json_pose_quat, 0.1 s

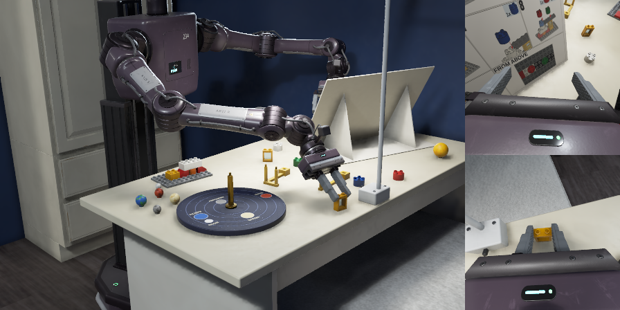R 800 -252 41, 69 -33 -64, -43 -90 -1, 31. L 557 297 113, 21 -79 -57, -97 -26 0, 110. Base. Camera 1284 -1564 604, -50 81 -31, 86 51 -3
{"right": {"position": [0.800, -0.252, 0.041], "rotation": [0.091, 0.883, -0.202, 0.413], "gripper": 0.031}, "left": {"position": [0.557, 0.297, 0.113], "rotation": [0.280, 0.703, -0.541, 0.367], "gripper": 0.110}, "base": [0.000, 0.000, 0.000]}

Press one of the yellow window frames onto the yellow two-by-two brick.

{"right": {"rotation": [0.090, 0.884, -0.202, 0.412], "gripper": 0.000}}
